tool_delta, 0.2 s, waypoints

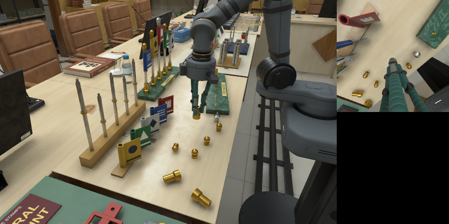R 110 448 762, -1 100 0, 43 1 90, 20. Base. Camera 535, 0 52 86, 100 0 0

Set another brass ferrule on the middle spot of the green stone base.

R502556497499499482490 B500500500
